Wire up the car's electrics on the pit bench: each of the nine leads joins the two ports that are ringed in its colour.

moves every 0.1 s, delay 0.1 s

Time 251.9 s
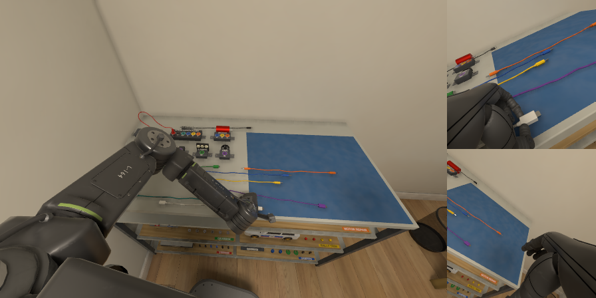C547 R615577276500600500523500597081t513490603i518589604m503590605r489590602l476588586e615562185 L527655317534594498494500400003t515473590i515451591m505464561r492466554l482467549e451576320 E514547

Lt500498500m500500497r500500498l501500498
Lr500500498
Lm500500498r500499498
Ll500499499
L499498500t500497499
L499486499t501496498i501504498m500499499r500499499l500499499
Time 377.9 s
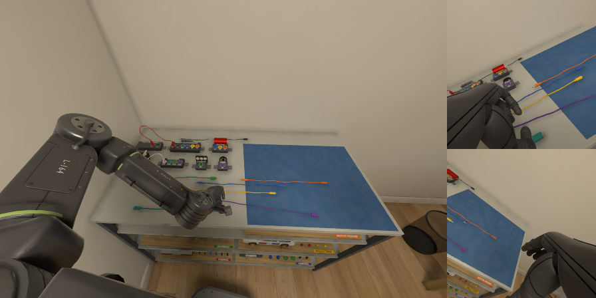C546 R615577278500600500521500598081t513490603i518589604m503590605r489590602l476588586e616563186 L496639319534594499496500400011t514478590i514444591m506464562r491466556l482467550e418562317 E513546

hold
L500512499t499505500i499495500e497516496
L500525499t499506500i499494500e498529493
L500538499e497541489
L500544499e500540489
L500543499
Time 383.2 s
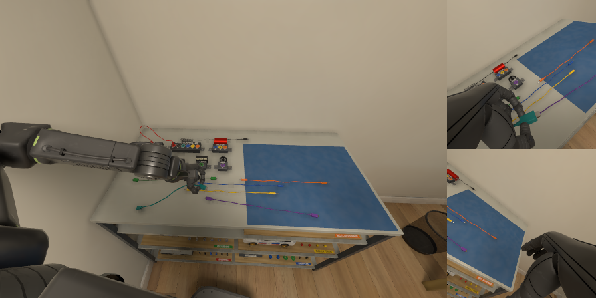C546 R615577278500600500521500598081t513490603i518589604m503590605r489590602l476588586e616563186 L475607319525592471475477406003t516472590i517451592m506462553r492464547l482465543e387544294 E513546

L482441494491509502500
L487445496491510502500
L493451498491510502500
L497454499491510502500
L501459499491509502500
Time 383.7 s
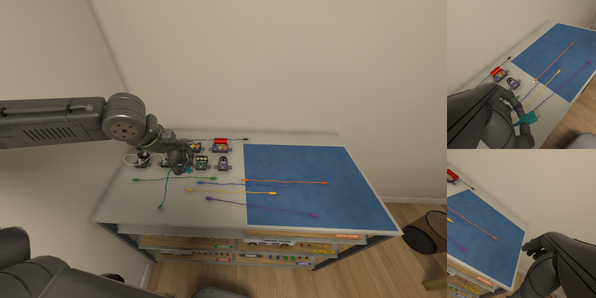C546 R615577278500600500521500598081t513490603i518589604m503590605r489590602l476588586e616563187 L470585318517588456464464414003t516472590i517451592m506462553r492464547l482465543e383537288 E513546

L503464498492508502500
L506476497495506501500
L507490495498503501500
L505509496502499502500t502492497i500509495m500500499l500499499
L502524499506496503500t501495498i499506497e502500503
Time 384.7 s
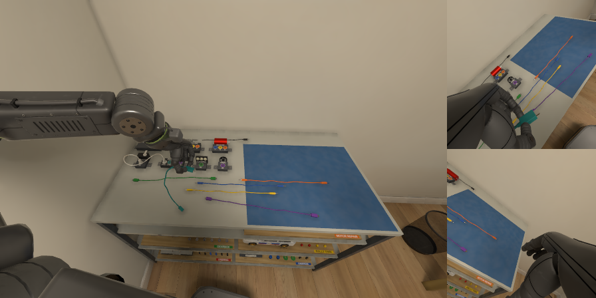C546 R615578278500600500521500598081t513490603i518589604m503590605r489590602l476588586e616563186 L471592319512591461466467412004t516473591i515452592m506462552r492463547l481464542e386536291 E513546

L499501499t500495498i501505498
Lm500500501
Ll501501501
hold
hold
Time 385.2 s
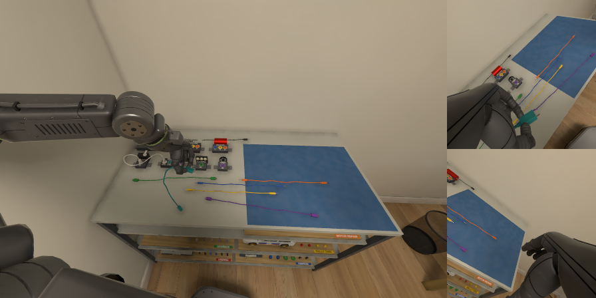C546 R615578278500600500521500598081t513490603i518589604m503590605r489590602l476588586e616563186 L471592319512591461466467412004t516473591i515451592m506462553r492463547l482465543e386536291 E513546

hold
hold
L490512512504498502500
L480525526507496503500
L471534538510494504500
L467537543510494504500t500494498i501506497
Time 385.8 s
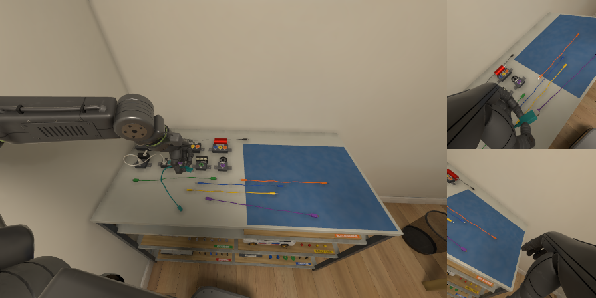C546 R615578278500600500521500598081t513490603i518589604m503590605r489590602l476588586e616563186 L467597325511593466470470410004t516473591i515451592m506462553r492463547l482465543e385539291 E513546

L465537546511494504500t500493497i501507496
L465537546511494505500t500492496i501508495
L466536544511494506500t501491496i502509495
L467535542511495508500t501490495i502510494e504518507
L470533539510496513500m500500499e507516512
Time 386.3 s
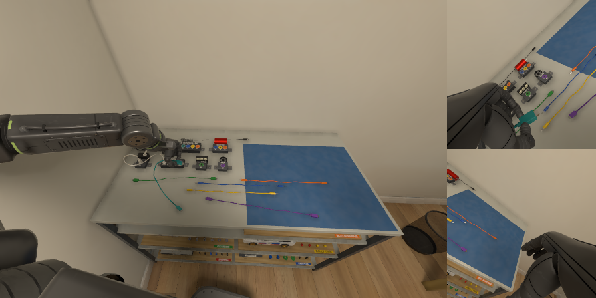C546 R615578278500600500521500598081t513490603i518589604m503590605r489590602l476588586e616563186 L453613344507598480479482404004t516473591i515452592m506462553r492463547l482465543e384545291 E513546

L472532536509498518500l500499499e514512519
L474531533509498522500e521506525
L476531531508499523500e523506526
L476530530508499524500e523513525
L476530530508499524500e524516524
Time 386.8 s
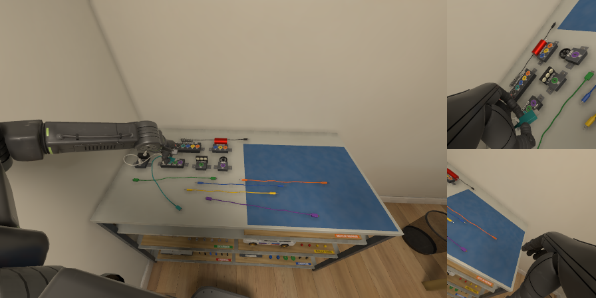C546 R615577278500600500521500598081t513490603i518589604m503590605r489590602l476588586e616563186 L440628361477597492487489402004t516473591i515452592m506462552r492463547l482464542e392549300 E513546

L476530530508499524500
L476530530508499524500
L476530530508500524500
L477531530508500524500e530529518
L478532529508500523500
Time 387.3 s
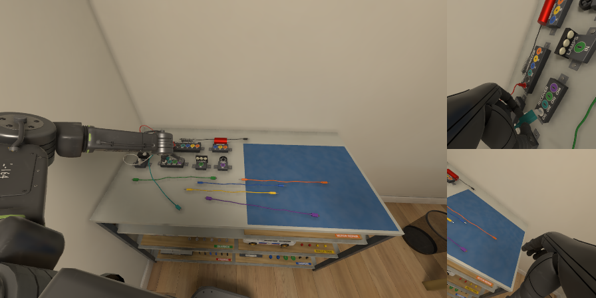C546 R615577278500600500521500598081t513490603i518589604m503590605r489590602l476588586e616562186 L430639373448586500490495401004t516473591i515452592m506462552r492463547l482464542e404557309 E513546

L481533527507499521500
L486532524506500515500
L492530522
L496526520
L499520517
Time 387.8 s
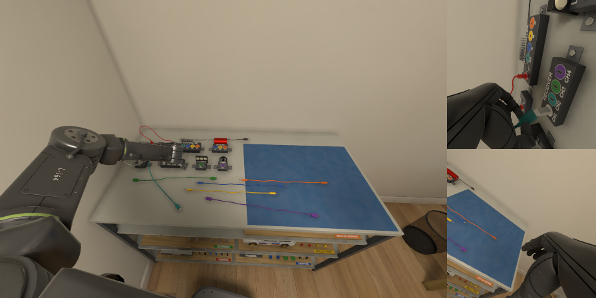C546 R615577278500600500521500598081t513490603i518589604m503590605r489590602l476588586e616563186 L422652384430571506492500400004t516473591i515452592m506462552r492463547l482464542e416571314 E513546

L500512512
L501506506500500500500
L500502501t499491496i502509495
Lt499495498i501506497
Lt499496498i501505497
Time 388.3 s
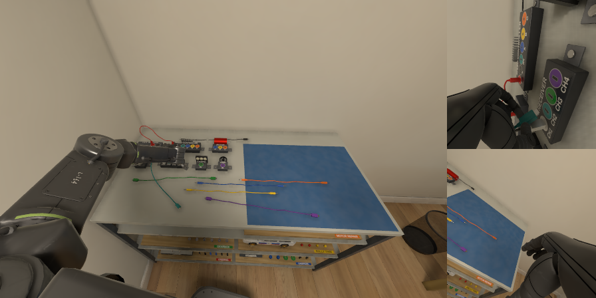C546 R615577278500600500521500598081t513490603i518589604m503590605r489590602l476588586e616563186 L422657388430571506492500400004t516473591i516452592m506462552r492463547l482464542e421574314 E513546

Lm500500501l500501501
hold
hold
hold
hold
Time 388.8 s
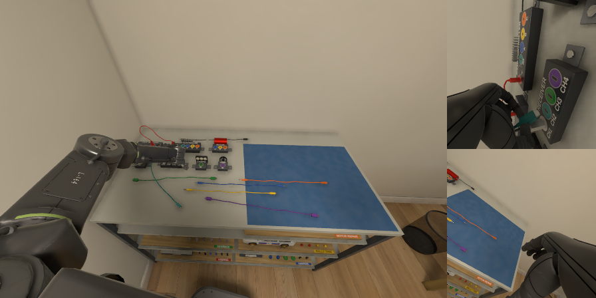C546 R615577278500600500521500598081t513490603i518589604m503590605r489590602l476588586e616563186 L422657388430571506491500400004t515473590i516452592m506462553r492463547l482465543e421574314 E513546

hold
hold
hold
hold
hold
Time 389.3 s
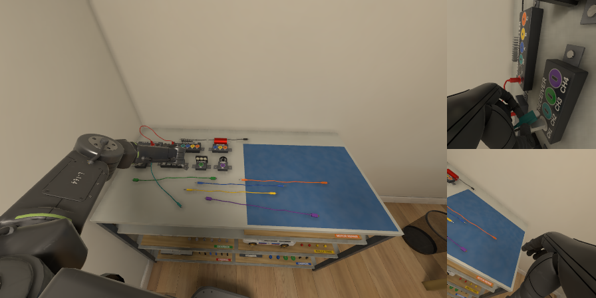C546 R615577278500600500521500598081t513490603i518589604m503590605r489590602l476588586e616563186 L422657388430571506491500400004t515473590i516452592m506462553r492463547l482465543e421574314 E513546

L501504497502500500500
L503508495504500499500t500496499i500504498r500501501
L501508496m500501501l501500501
L497506499503500500500t500497499i500503498m500501502r500501501
L495504502r500501502l501500501
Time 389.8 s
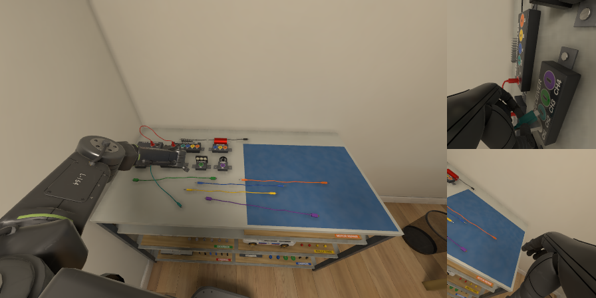C546 R615577278500600500521500598081t513490603i518589604m503590605r489590602l476588586e616563186 L423659388430571508491503400004t515473591i515452592m506463554r492464548l482465544e421576314 E513546

L495503502m500500502l500501501
L497502501l500501502
L500502500m500500502
L501502499r500500501
L502501499
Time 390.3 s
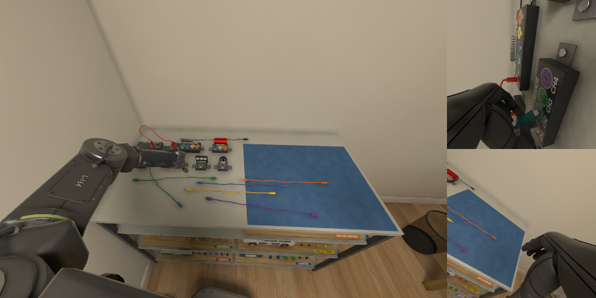C546 R615577278500600500521500598081t513490603i518589604m503590605r489590602l476588586e616563186 L422660389430571509492504400004t515473590i515452591m506463557r492465550l482466546e422577314 E513546

L503500499
L505499499
L506499499t501496499i501504498m500500499r500500499l500499499
L507499498i501505498m500500498
L507500498t501495499r499499498l500499498e506499502
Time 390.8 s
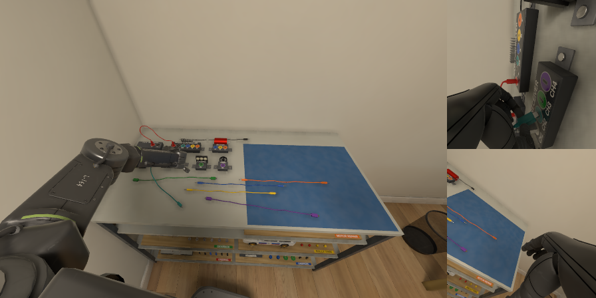C546 R615577278500600500521500598081t513490603i518589604m503590605r489590602l476588586e616563186 L424660388430571509491504400003t514473590i515451591m506463557r492465550l482466546e423577314 E513546

L506500499m500500498e507498502
L504500499m500499498r500499498
hold
hold
hold
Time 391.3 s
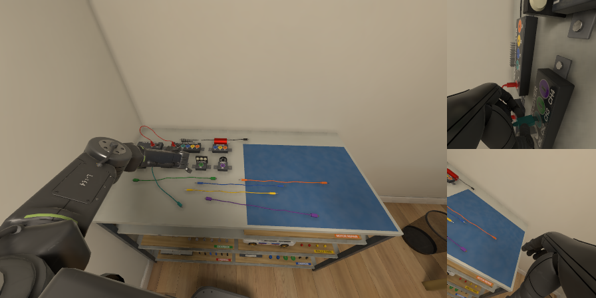C546 R615578278500600500521500598081t513490603i518589604m503590605r489590602l476588586e616563186 L426660388430571509491504400004t514473591i515452592m506462554r492464548l482465544e424577315 E513546

hold
hold
hold
hold
hold
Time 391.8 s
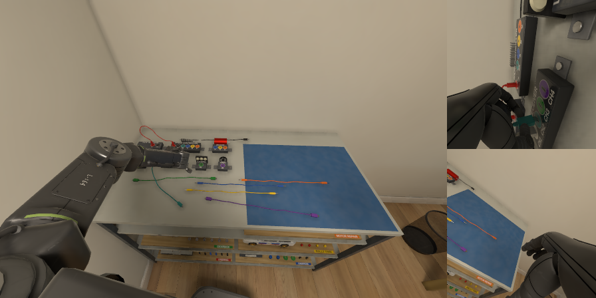C546 R615578278500600500521500598081t513490603i518589604m503590605r489590602l476588586e616563186 L426660388430571509491504400004t514473591i515452592m506462554r492464548l482465544e424577315 E513546

hold
hold
hold
Lt502495498l500500499
Lt502493497i501507497
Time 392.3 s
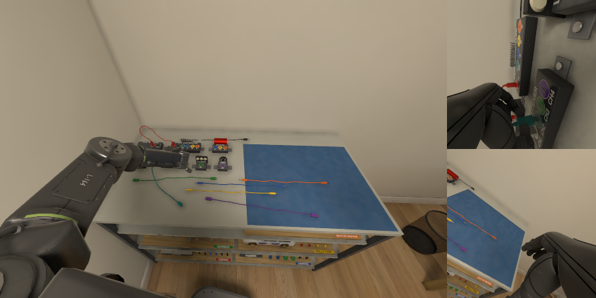C546 R615578278500600500521500598081t513490603i518589604m503590605r489590602l476588586e616563186 L426660388430571509491504400004t515473591i515452592m506462554r492464548l482465544e424577315 E513546

Lt503485492i503513492m500501501r500500501l500500501
Lt504478486i505520485
Lt504476484i505521483r499500500l501500500
Lt503475484i505522483m500499499
Lt503475483r500500499l500500499
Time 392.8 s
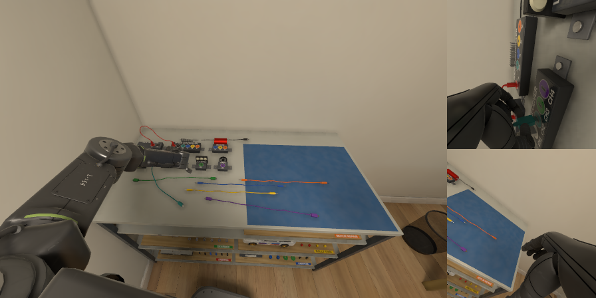C546 R615578278500600500521500598081t513490603i518589604m503590605r489590602l476588586e616563186 L426660388430571509491504400003t515473591i516452592m506463554r491464548l482465544e424577315 E513546

Lr500500499
L500503499500500501500i505522482
L499505498500500502500
L499507498502500502500
L498508498503500500500
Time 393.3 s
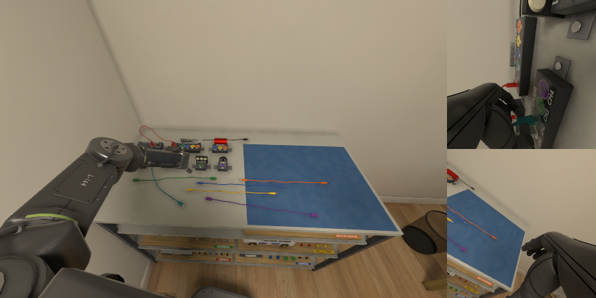C546 R615578278500600500521500598081t513490603i518589604m503590605r489590602l476588586e616563186 L426660388429570509492505400003t515472591i515452592m506462553r491464547l481465543e425578315 E513546

L498510497504500499500
L497510498504500499500t505475482i506523481m500500499
L497510498
hold
hold
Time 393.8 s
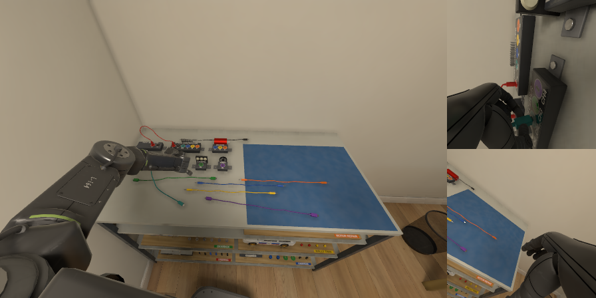C546 R615578278500600500521500598081t513490603i518589604m503590605r489590602l476588586e616563187 L425662388429569513492510401003t513472591i515451592m506462552r491464547l481465543e425580315 E513546

hold
hold
hold
hold
hold
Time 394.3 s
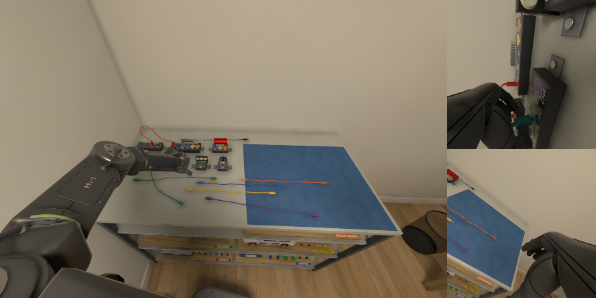C546 R615578278500600500522500598081t513490603i518589604m503590605r489590602l476588586e616563187 L425662389429569513492510401003t513472591i515451592m506462552r491464547l481465543e425580315 E513546

hold
hold
hold
hold
hold
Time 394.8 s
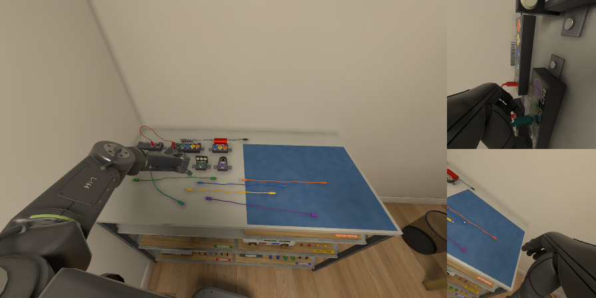C546 R615578278500600500521500598081t513490603i518589604m503590605r489590602l476588586e616563187 L425662389429569513492510401003t513472591i515451592m506462552r491464547l481465543e425580315 E513546

L499506499
L499504499t505477484i505522483m500500501
L499501499500500500500t503485491i503514491m500501504r500501502l501501502
L499499499t502497498i500501498m499501505r500502506l501501505
Lt501502500i499495500m499502507r500501505l501502506
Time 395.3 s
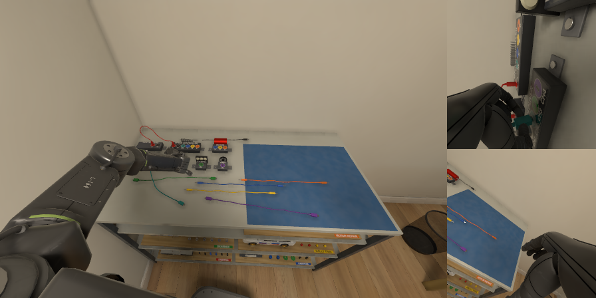C546 R615578278500600500521500598081t513490603i518589604m503590605r489590602l476588586e616563187 L425662388429569513492510401003t513472591i515451592m506463555r491465548l482466544e425579315 E513546

L499498499t502503500m500501506
L498496499499500499500i500495500r500500503
L497492499498500499500i500498500m500500502l500500501
L496488499497501499500i500500499m500499501r500500502
L496487499i500501500
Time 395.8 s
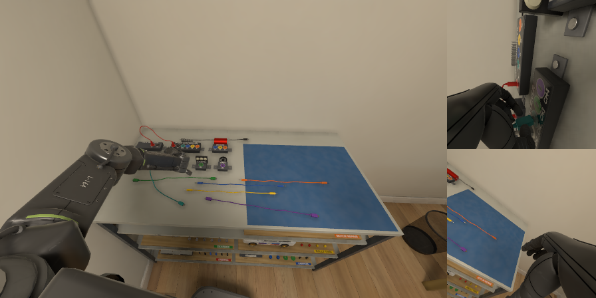C546 R615577278500600500521500598081t513490603i518589604m503590605r489590602l476588586e616563186 L425660387430570512492509401008t515475591i515446592m505464562r491466554l482467550e422577314 E513546

Lr500500501
L499495499t500499500
hold
hold
hold
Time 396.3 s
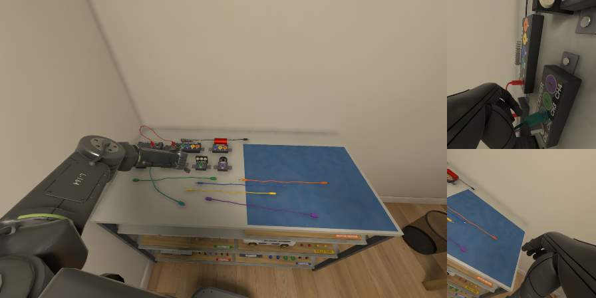C546 R615577278500600500521500598081t513490603i518589604m503590605r489590602l476588586e616563186 L425658387430570512491507401007t515474590i515446592m505463562r491466555l482467550e421575314 E513546

L496500499
L493500499
hold
L496500500
hold
hold
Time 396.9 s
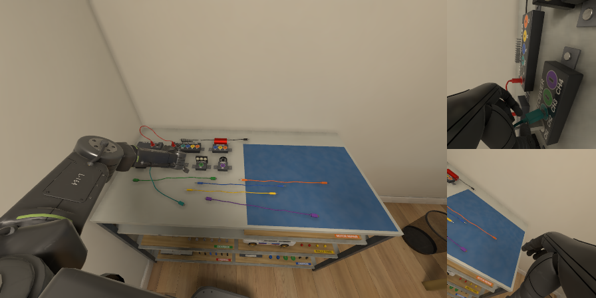C546 R615577278500600500521500598081t513490603i518589604m503590605r489590602l476588586e616563186 L423658388430570512491507401007t515474590i515446592m505463562r491466555l482467550e420575314 E513546

L500500499
hold
Lt499496500i500505500
hold
Lt500497500i501505500
Lt501498500i501505500
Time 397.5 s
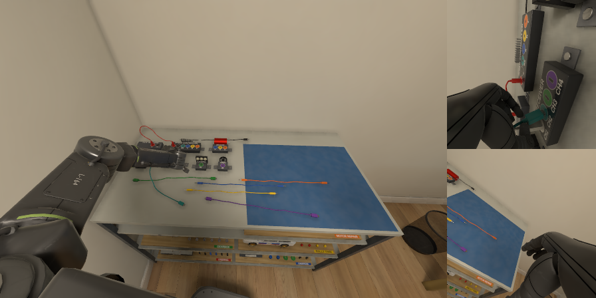C546 R615577278500600500521500598081t513490603i518589604m503590605r489590602l476588586e616563186 L423658388430570512491507401002t514471591i515450592m505463562r491466555l482467550e420576314 E513546

Lt500498500i500505500
Lt500497500i500505500
Lt500496500i501505499
Lt500500499i500501499
Lt501495497i501506496r500500499
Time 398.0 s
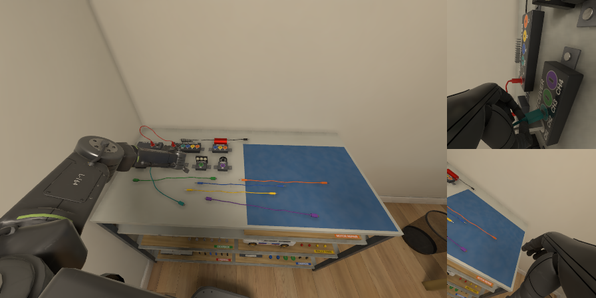C546 R615578278500600500521500598081t513490603i518589604m503590605r489590602l476588586e616563186 L423658388430570512491507401000t514469591i516455593m506463562r491466555l482467550e420575314 E513546

Lt501491494i502510493m500500497r500500497l501500498
Lt502487493i503513492
hold
Li502511493m500500497r500500498l501500498
Lr500500498
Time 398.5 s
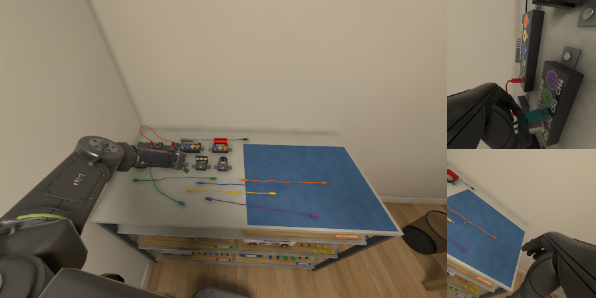C546 R615578278500600500521500598081t513490603i518589604m503590605r489590602l476588586e616563186 L423658388430570512491507401000t515468590i516457591m506463558r492466552l483467547e420576314 E513546

L501500499m500500497r500500498l500500498
L503501499i502511493m500500497r500500498l500500498
L505501500r500500498
L506501500m500500498r500500498l500499498
L505501501m500500498r500499498
L503501500m500499498
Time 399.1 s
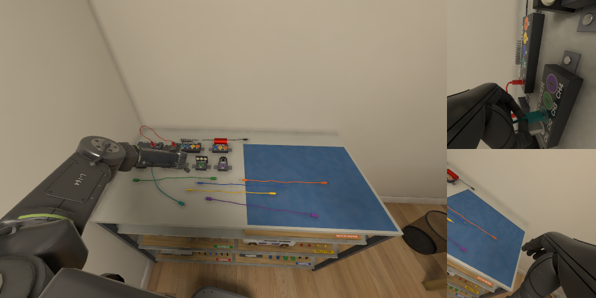C546 R615578278500600500521500598081t513490603i518589604m503590605r489590602l476588586e616563186 L425658388430570512491508401000t515468590i516457591m506463554r492466549l482467544e422576315 E513546

Ll500499499
Lr500499499
hold
hold
L499501499t502485491i503514490r500499499l500499500
L498502499i503515490
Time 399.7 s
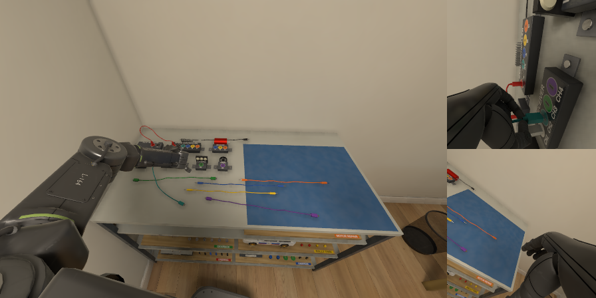C546 R615578278500600500521500598081t513490603i518589604m503590605r489590602l476588586e616563186 L425658388430570512491507401000t514468590i516457591m506462553r492464547l482465543e422576315 E513546

L498504499t502484490i503515489
L498507499
L498509499
L498511499499500499500i503515490
L498513499t502485491
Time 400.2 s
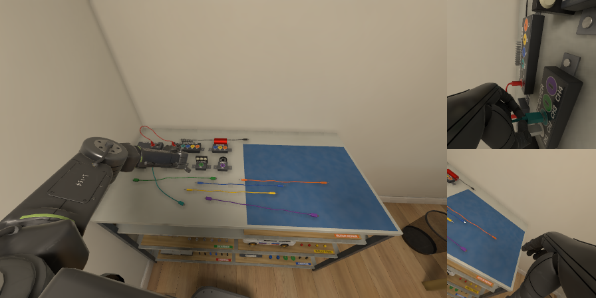C546 R615578278500600500521500598081t513490603i518589604m503590605r489590602l476588586e615563187 L424658389430570512491508401000t514468589i516457590m506462553r492464547l482465543e422577315 E513546

L498514499
L499512500
L500511499
hold
hold
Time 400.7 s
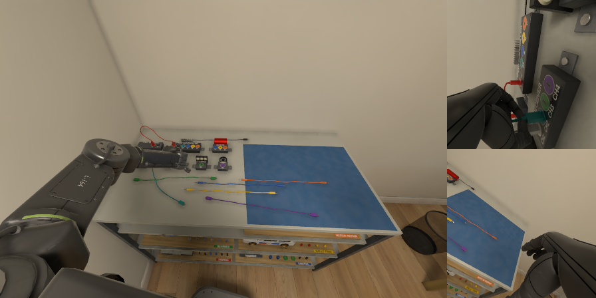C546 R615578278500600500521500598081t513490603i518589604m503590605r489590602l476588586e616563188 L424659390431571512492508401000t514467589i516457590m506462553r492464547l482465543e422578316 E513546

L500505499500500500500i503514491
L499500499t502491495i502508495m500500502r500501501l500500501e498495501
L499499499t501501500i500497500m500501505r500501503l500501503
L500499499500500500500t500509502i498488501m500502507r500502507l500502504
L501497499t500511502i498487501m499501507r500501505l501502505
L502496498t500511502i498488501m499500506
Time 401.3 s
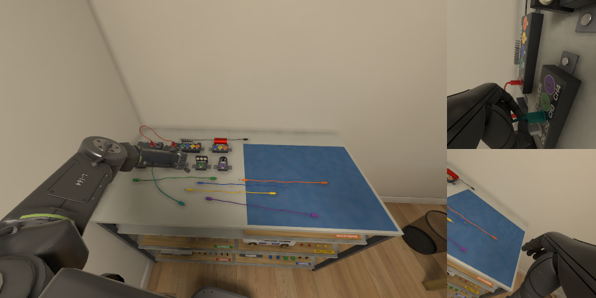C546 R615577278500600500521500598081t513490603i518589604m503590605r489590602l476588586e616563186 L424659388431571512492508401002t514472590i515450591m506464558r492466552l482466546e422576314 E513546

Lt500506500i499496500m499499505r500500503l501501503
Lt500501500m500499504r500500502
Lt500499500i500501500l500500501
Lt500498500
Li500501500r500500501
